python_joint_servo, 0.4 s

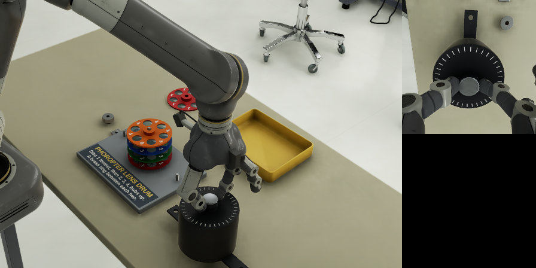R joints 41 14 -23 103 -15 76 -81, 302 -433 142, 0 1 -100, 99 -11 0, 25, tips 0 -25 175, 30 99 175, 0 23 178, -30 95 176. Torso joints 656. Camera -417 -1040 1043, 59 52 -62, 68 -73 3
arm.servo_j([0.719, 0.253, -0.399, 1.797, -0.262, 1.324, -1.414])
arm.gripper.move(0.025)
arm.move_thumb(0.000, -0.025, 0.175)
arm.move_index(0.030, 0.099, 0.175)
arm.move_middle(0.000, 0.023, 0.178)
arm.move_ring(-0.030, 0.095, 0.176)
torso.move(0.656)

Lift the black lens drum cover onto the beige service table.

arm.servo_j([0.726, 0.269, -0.398, 1.818, -0.235, 1.268, -1.407])
arm.gripper.move(0.010)
arm.move_thumb(0.000, -0.002, 0.166)
arm.move_middle(0.000, -0.013, 0.161)
